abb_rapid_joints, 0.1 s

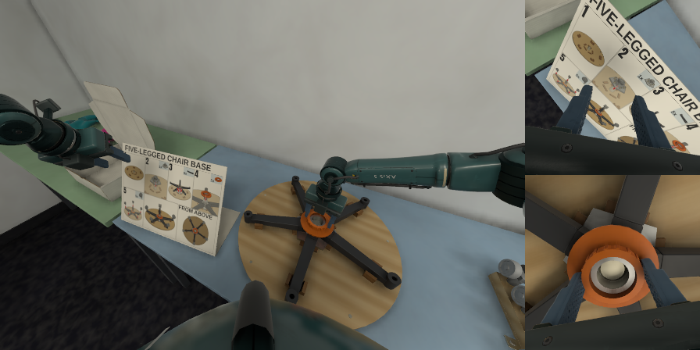R joints 91 41 -114 97 -93 66 92, 469 -205 82, 1 0 -100, -59 -81 0, 68. L joints 96 79 -86 113 74 -68 51, 512 379 306, 61 -1 -79, 19 -97 15, 48. Torso joints 419. Base. Camera 115 -3 577, 77 -3 -64, -4 -100 0
T_ROB_R: MoveAbsJ [91.2,41.4,-114.4,96.9,-92.8,66.2,91.9], vmax, fine, tool0;
T_ROB_R: g_MoveTo 68.3;
T_ROB_L: MoveAbsJ [96.3,78.9,-86.2,112.6,73.6,-67.7,50.5], vmax, fine, tool0;
T_ROB_L: g_MoveTo 48.4;
Set_torso [419.1];
Set_base [0.0,0.0,0.0];

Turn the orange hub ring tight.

T_ROB_R: MoveAbsJ [90.9,42.3,-113.8,97.4,-92.3,66.2,118.8], vmax, fine, tool0;
T_ROB_R: g_MoveTo 58.9;
T_ROB_L: MoveAbsJ [96.5,79.0,-86.0,112.7,73.8,-67.9,50.5], vmax, fine, tool0;
Set_torso [417.8];
Set_base [0.0,0.1,0.0];
